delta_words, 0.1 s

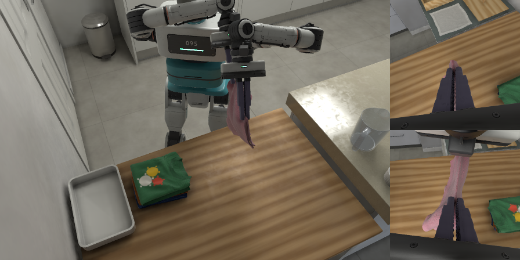R 125 734 814, 13 72 -68, -99 6 -12, 5. L 141 732 645, 5 75 -66, -100 -1 -9, 4. Base. Camera 1952, -2 78 63, 100 2 0

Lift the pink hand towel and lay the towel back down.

R left 2 near 1 tipaway 0 close 5 L left 2 down 1 near 2 tipaway 0 close 4 B500500500
